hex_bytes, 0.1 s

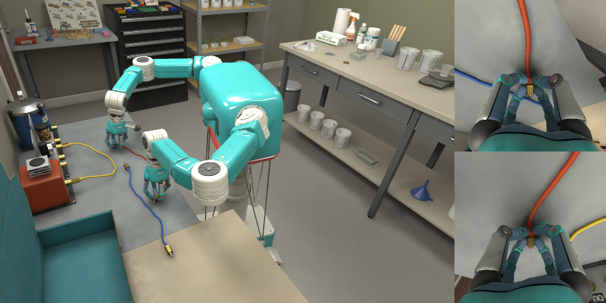R -440 755 1079, -14 99 -1, -75 -12 -66, 14, tips 0 -10 121, 13 0 122, 0 17 122, -15 0 121. L -210 755 782, -3 99 -14, 85 10 51, 13, tips 0 11 122, 11 0 122, 0 -16 122, -16 0 122. Base. Camera 768, 3 58 82, 100 -5 0

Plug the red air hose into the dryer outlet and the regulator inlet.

8028027EC800800800FFF8008008008008008008008008008008008008037F67F4800800800FFF800800800800800800800800800800800800800800800
